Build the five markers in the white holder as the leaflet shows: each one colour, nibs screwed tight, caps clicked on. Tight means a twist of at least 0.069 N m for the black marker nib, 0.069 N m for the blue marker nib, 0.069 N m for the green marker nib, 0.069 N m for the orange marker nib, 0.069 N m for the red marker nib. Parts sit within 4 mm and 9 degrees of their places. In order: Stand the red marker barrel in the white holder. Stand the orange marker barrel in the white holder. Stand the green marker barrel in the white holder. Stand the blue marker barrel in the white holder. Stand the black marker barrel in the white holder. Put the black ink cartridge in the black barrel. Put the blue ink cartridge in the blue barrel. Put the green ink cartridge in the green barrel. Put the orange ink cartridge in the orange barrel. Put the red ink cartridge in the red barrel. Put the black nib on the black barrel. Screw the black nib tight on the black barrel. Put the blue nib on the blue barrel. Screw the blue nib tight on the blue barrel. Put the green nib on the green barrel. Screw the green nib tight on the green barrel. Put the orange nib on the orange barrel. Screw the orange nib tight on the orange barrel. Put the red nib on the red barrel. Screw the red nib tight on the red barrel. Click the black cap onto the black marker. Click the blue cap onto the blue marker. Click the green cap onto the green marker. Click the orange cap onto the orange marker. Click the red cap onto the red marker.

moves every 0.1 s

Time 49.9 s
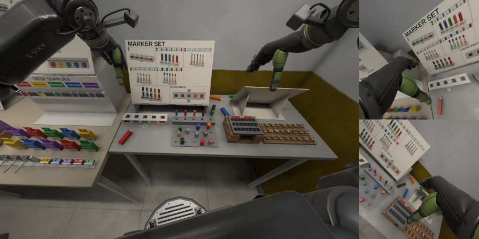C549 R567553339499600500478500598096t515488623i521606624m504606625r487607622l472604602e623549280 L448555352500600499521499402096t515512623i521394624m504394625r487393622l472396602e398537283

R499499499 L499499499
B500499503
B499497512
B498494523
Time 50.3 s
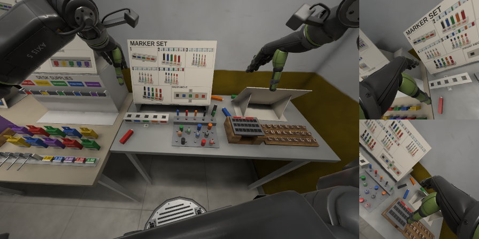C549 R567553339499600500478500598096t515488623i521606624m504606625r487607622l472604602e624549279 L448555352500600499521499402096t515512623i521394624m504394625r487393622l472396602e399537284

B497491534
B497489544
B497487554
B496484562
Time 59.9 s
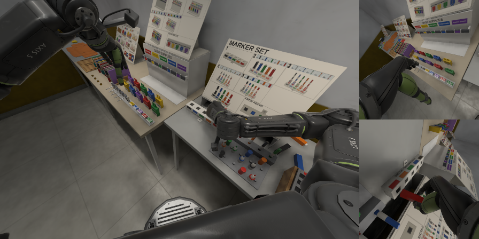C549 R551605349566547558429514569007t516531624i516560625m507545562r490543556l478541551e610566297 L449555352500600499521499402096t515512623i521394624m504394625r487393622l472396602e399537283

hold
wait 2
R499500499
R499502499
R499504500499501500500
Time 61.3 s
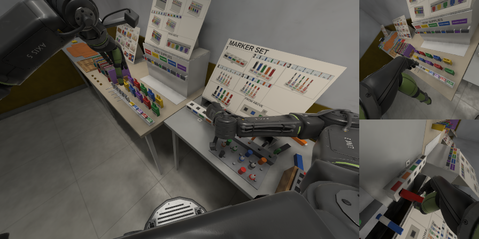C549 R551608351567548557430514570007t516530624i516560625m507545562r490543556l478541551e610567298 L449555352500600499521499402096t515512623i521394624m504394625r487393622l472396602e399537283

R497500500503500500500
R498501496507500500500
R499502494509500500500
R499503493508500500500
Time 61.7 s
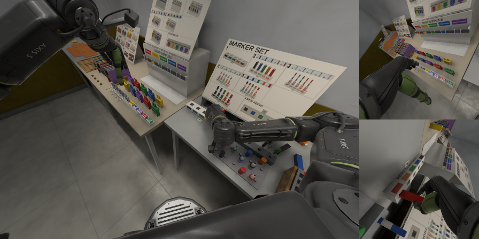C549 R550609350567542561431507572007t515530624i516560625m507545562r490543556l478541551e609570298 L449555352500600499521499402096t515512623i521394624m504394625r487393622l472396602e399537283

R499502493507500500500
R499502494506500500500e498504501
R500503495505500499500e498503501
R499504495504500499500e499504501
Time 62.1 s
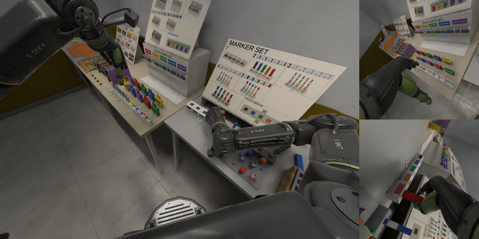C549 R550611348567537564430502572007t515530624i516560625m507545562r490543556l478541551e608572297 L449555352500600499521499402096t515512623i521394624m504394625r487393622l472396602e399537283

R499504496503500500500
R500504498
R500504499
R500505499
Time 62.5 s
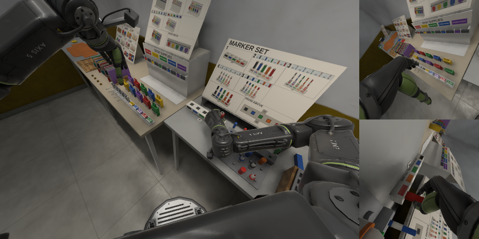C549 R550613347567536565430500572007t516530624i516560625m507545562r490543556l478541551e608573297 L449555352500600499521499402096t515512623i521394624m504394625r487393622l472396602e399537283

R500505499
R500505499
R499504499
R499504499
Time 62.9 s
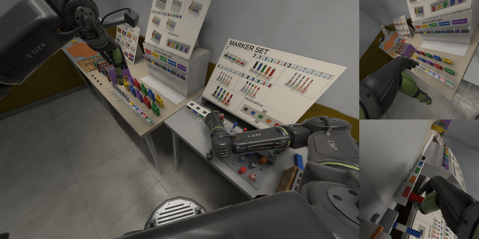C549 R550616347567536565430500572007t516530624i516560625m507545562r490543556l478541551e607574297 L449555352500600499521499402096t515512623i521394624m504394625r487393622l472396602e399537283

R500504499
hold
hold
Rl500501500
Rt501506499i501494499
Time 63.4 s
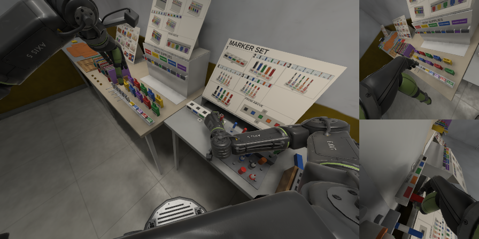C549 R550617348567536565430500572007t515530624i516560625m507545562r490543556l478542551e607575297 L449555352500600499521499402096t515512623i521394624m504394625r487393622l472396602e399537283

Rt500499500i500501500l500499500
Rt500497500i500502500l500499500
Rt500496500i499504500
Rt500494500i499508500m500499503r500498502l501500501
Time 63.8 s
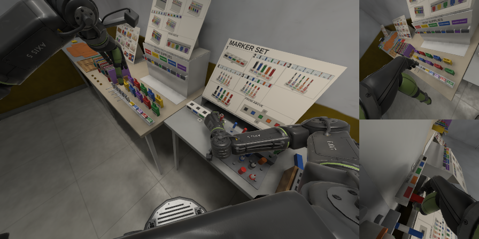C549 R550617347567536565430500572013t515527624i515564626m507545562r490543556l478541551e607575297 L449555352500600499521499402096t515512623i521394624m504394625r487393622l472396602e399537283

Rt500497500i500506499m500499504r500499504l501499503
Rm500499508r500497505l501498506
Ri500501500r500499506
R499493498m500500506
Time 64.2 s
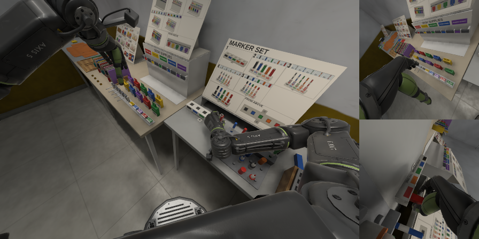C549 R550616347567536565430500572017t515524624i515569625m507544570r490540562l479539557e607575297 L449555352500600499521499402096t515512623i521394624m504394625r487393622l472396602e399537283

R498483498500501500500m500499503r500500504l500500502
R503472502496506500500m500500502r500500502
R511463508492512501500t500499500m500500502r500500502l500500502
R524463510488517506500e505475502
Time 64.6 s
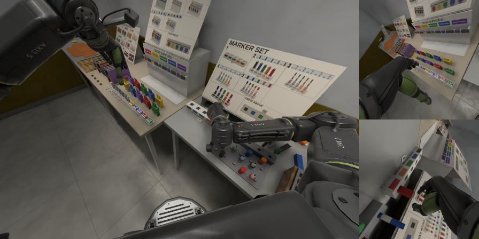C549 R554604350574542553440505580017t515524624i515569626m507543573r490540565l478539559e607571299 L449555352500600499521499402096t515512623i521394624m504394625r487393622l472396602e399537283

R537470506486522512500r500500501e513473493
R545475495486524518500
R547478482488522522500
R547480472491520525500
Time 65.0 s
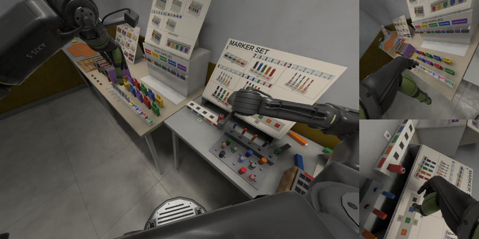C549 R574595344569570517468509594018t515524624i515569626m507543574r490540566l478539559e618560289 L449555352500600499521499402096t515512623i521394624m504394625r487393622l472396602e399537282

R546482467494519526500
R545483464496518526500
R544485462497517526500
R545487461498518527500e513483411
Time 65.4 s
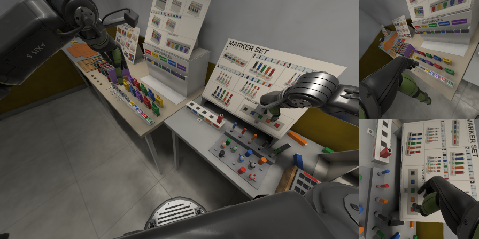C549 R593589328537593497491507599018t515524624i515569626m507543574r490540566l478539559e631549257 L448555352500600499521499402096t515512623i521394624m504394625r487393622l472396602e398537283

R547490460499518528500e501491410
R549496463501519528500e492499416
R551502467503520527500e485504429 L499499499
R552510476504521525500e485510448
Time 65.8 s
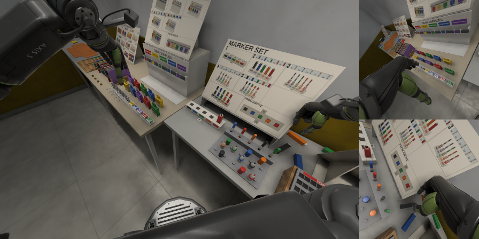C549 R614589314494600495519506598018t515524624i515569626m507543574r490540566l478539559e628548221 L448555353500600499521499402096t515512623i521394624m504394625r487393622l472396602e398537283

R554519486506522522500
R551526498505524517500
R548531509502526512500
R545532517499528509500
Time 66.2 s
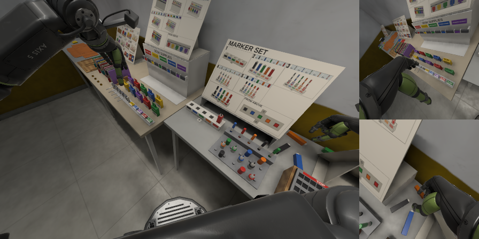C549 R633599314472596507548508587018t515524624i515569626m507543574r490540566l478539559e625552214 L448556353500600499521499402096t515512623i521394624m504394625r487393622l472396602e398538283

R543532521494530506500e512500531
R535530518493525504500
R525528514494516501500
R515522508496508499500
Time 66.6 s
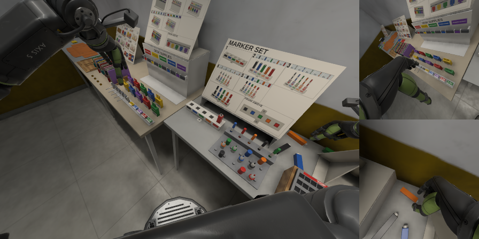C549 R650614322467594510575520563018t515524624i515569626m507543574r490540566l478539559e630552226 L448555352500600499521499402096t515512623i521394624m504394625r487393622l472396602e398537283

R507514504499503499500
R502506501
hold
hold
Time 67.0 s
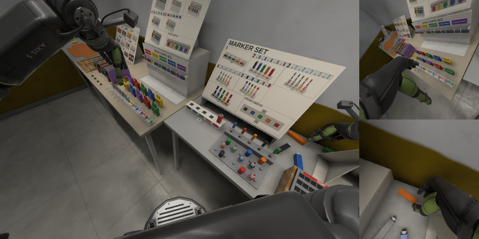C549 R651617323468594510576520562018t515524624i515569626m507543574r490540566l478539559e630552229 L448555352500600499521499402096t515512623i521394624m504394625r487393622l472396602e398537283

hold
hold
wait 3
R498499500
hold
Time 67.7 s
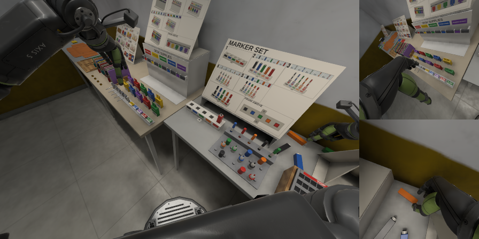C549 R651617323468594510576519562018t515524624i515569626m507543574r490540566l478539559e630552229 L448555352500600499521499402096t515512623i521394624m504394625r487393622l472396602e398537283

hold
R499500499
R497509500
R495518501
